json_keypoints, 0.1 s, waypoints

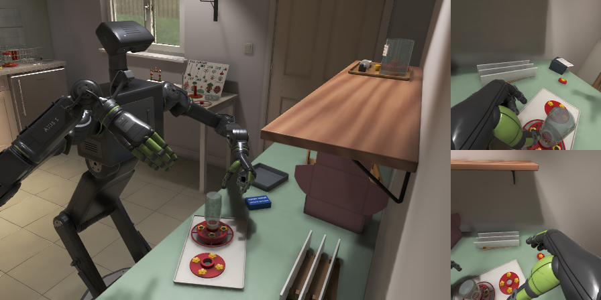R 392 -225 376, 23 54 -81, 95 -32 6, 96, tips 15 -12 123, 21 106 124, 4 106 125, -13 107 122, -28 104 102. L 459 57 161, -10 -74 -66, -99 17 -3, 36, tips 15 -12 125, 15 -82 125, 6 -43 74, -10 -40 66, -22 -39 60. Base. Camera 945 -851 741, -46 80 -39, 86 51 4
{"right": {"points": [364.0, -289.1, 473.3, 336.9, -206.4, 372.4, 446.7, -243.1, 379.5], "thumb": [14.9, -12.0, 123.1], "index": [21.1, 105.7, 124.2], "middle": [3.9, 106.4, 125.3], "ring": [-12.5, 106.7, 121.6], "little": [-28.2, 104.4, 102.2]}, "left": {"points": [471.2, 145.8, 240.7, 431.1, 61.5, 160.2, 486.4, 52.2, 162.0], "thumb": [15.3, -11.6, 124.7], "index": [15.1, -81.9, 125.2], "middle": [6.2, -43.5, 74.2], "ring": [-10.0, -40.1, 65.9], "little": [-21.7, -39.1, 59.6]}, "base": [0.0, 0.0, 0.000]}

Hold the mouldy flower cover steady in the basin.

{"right": {"points": [383.0, -208.4, 435.7, 348.0, -146.0, 323.2, 459.4, -177.1, 331.0], "index": [21.1, 105.6, 124.3], "ring": [-12.6, 106.7, 121.6]}, "left": {"points": [464.2, 147.8, 211.0, 425.3, 61.8, 131.8, 480.6, 53.0, 134.1], "thumb": [14.8, -11.6, 124.5], "index": [15.3, -81.8, 125.2], "middle": [6.2, -43.5, 74.6], "ring": [-10.1, -40.1, 66.4], "little": [-20.9, -39.2, 59.6]}, "base": [-0.2, 0.4, 0.000]}
